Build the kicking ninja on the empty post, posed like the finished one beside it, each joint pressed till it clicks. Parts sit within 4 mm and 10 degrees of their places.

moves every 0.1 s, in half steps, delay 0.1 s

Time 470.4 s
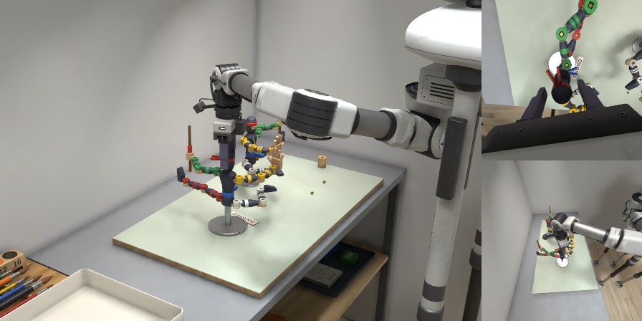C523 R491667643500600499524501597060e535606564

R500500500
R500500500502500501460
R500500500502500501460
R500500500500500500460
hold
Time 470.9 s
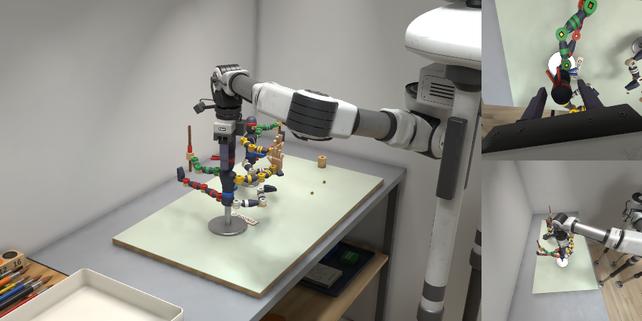C523 R490667643499600500524500597059e535606563

R500500500500500500460
R500500500500500500463
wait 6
R500492500
R499484502500502500500
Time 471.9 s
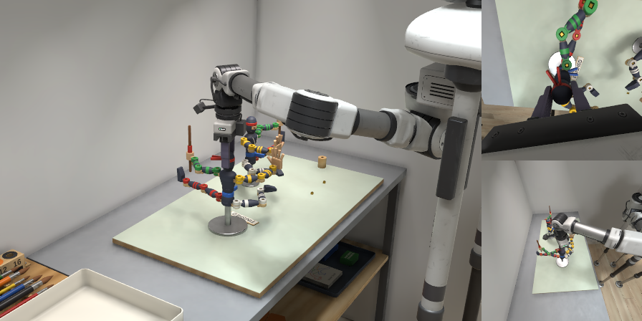C523 R490667643499600500524500597035e535606563

R496478505500508500500
R494476511500514500500
R490480517503524500500
R485480524503536500500
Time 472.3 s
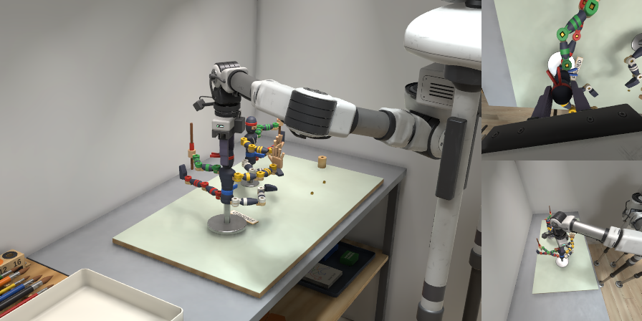C523 R489665644500600499532501595035e533606566

R481484529503544500500
R481490533502548501500
R481494533502548501500
R481492533503548500500
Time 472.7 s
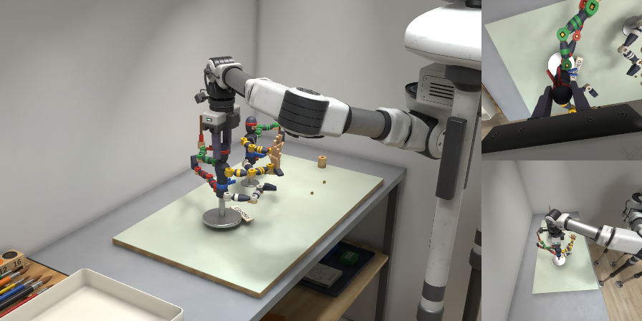C523 R485664651499600500562501579035e530608572

R479490532503550500500
R479492532501550498500
R481492533500550500500
R481492533501550498500
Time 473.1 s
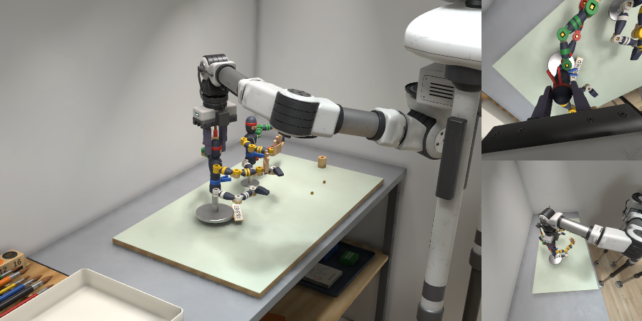C523 R481664658500600500586500550035e526611580

R483490530503546500500
R484492525501540498500
R487492520500530500500
R491494516500522500500
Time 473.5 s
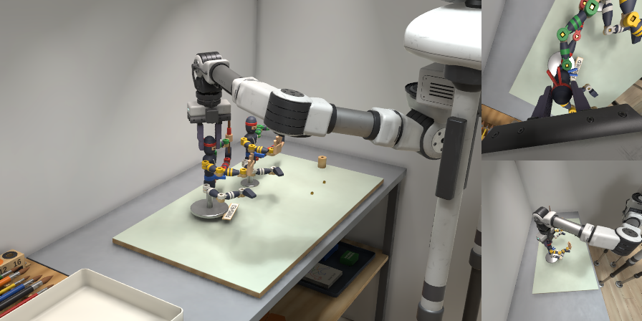C523 R476664664500600500598500519035e524612587

R497496508500514500500
R500498503501506498500
R502496501500502497500
hold
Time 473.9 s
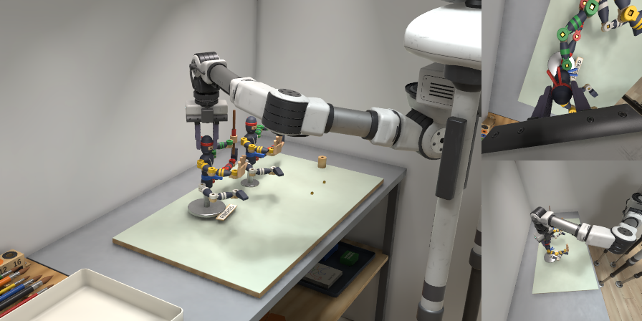C523 R476665666500600501599500511035e523613588

hold
hold
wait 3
R502490497
hold
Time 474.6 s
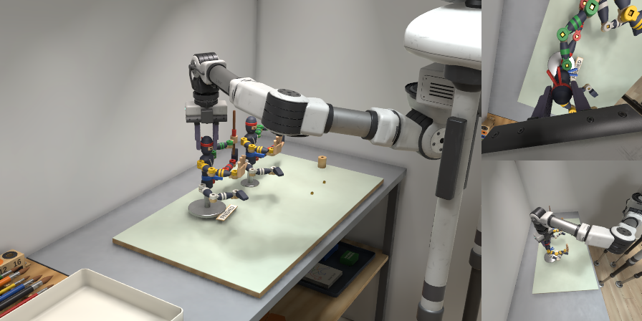C523 R476665666500600500599500511035e523613588

hold
hold
R502496501
R500500500500498497500
R500504500500496497500
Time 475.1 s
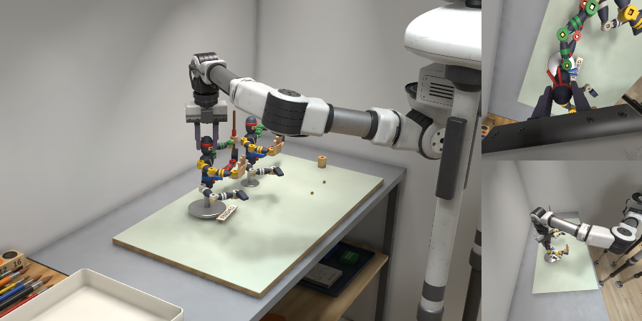C523 R476666666500600500599500511035e523614588

R501502498500496497500
R501498498
hold
hold
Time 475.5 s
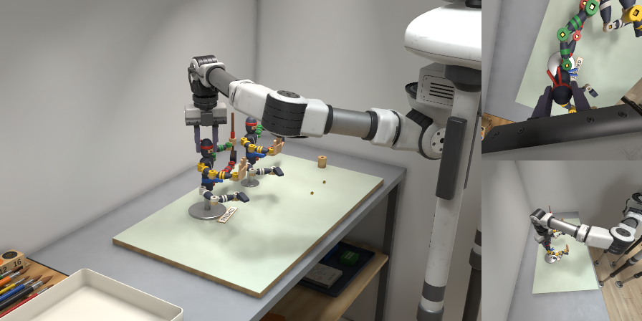C523 R475667665501600500599499513035e523614588

R500502500500500500519
hold
hold
hold
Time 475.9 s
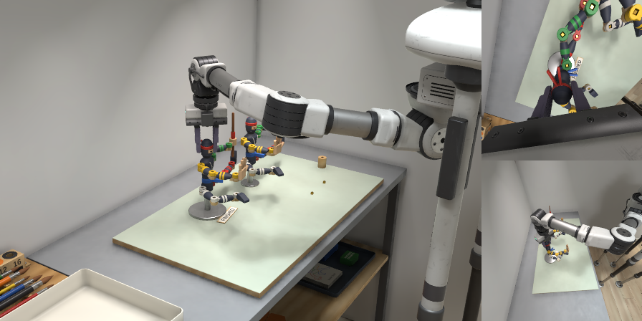C523 R475667665500600500599500513037e523614588

hold
hold
hold
hold
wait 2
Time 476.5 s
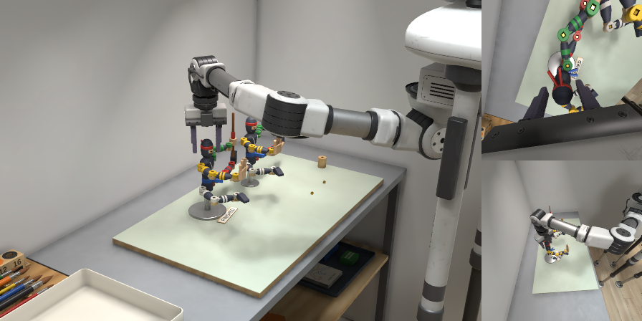C523 R475668665501600500599499513054e523614588

R500502500
hold
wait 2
R500486500
R497470500
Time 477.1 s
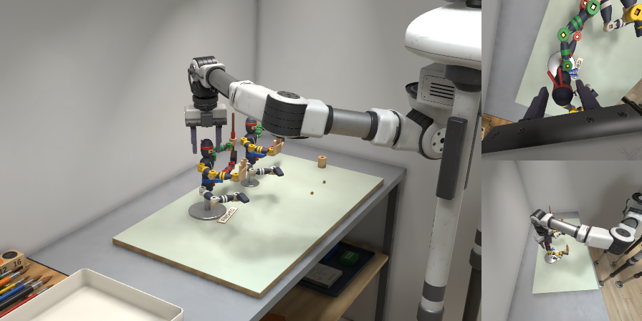C523 R475668665501600500599499513054e523614589

R497452500
R501442498
R512448494
R524462485500500500516
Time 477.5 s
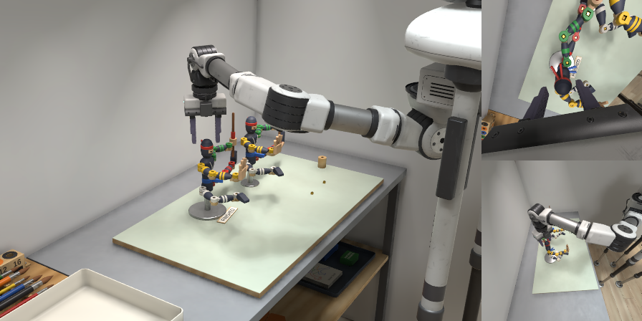C523 R475657665501600500599499513054e524609589

R547472467
R570476452
R590480442
R597482440e539490414
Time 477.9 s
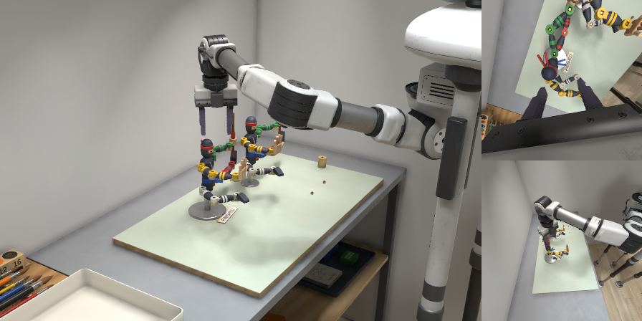C523 R487651658500600500599500513070e529605575

R588488445e538494426
R571490455498500499500e533494442
R550494470
R530496483
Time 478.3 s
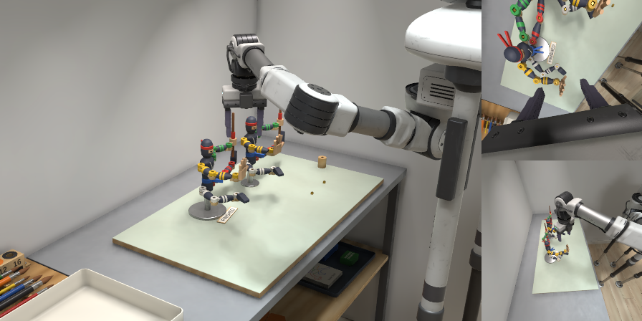C523 R504649647500600500599500513070e536604562

R513498492
hold
hold
hold
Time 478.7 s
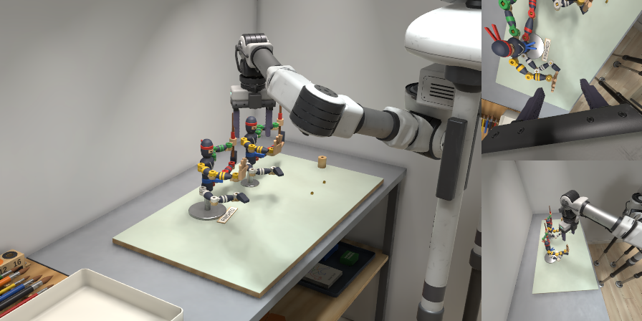C523 R507648645500600500599500513070e537603561

hold
hold
hold
hold
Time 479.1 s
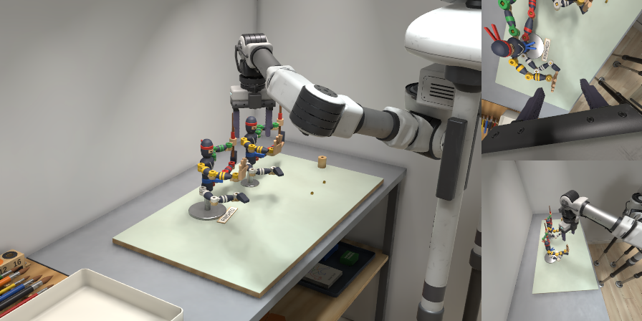C523 R507648645500600500599500513070e537603561

hold
hold
hold
hold
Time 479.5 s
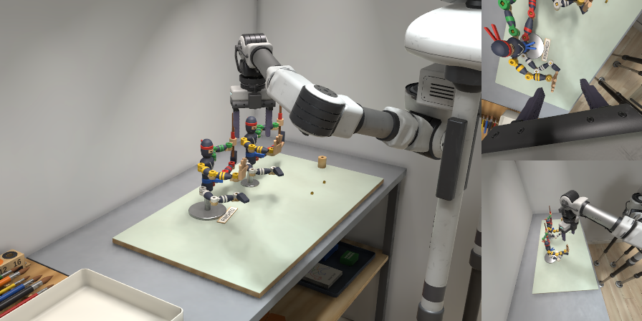C523 R507648645500600500599500513070e537603561

done
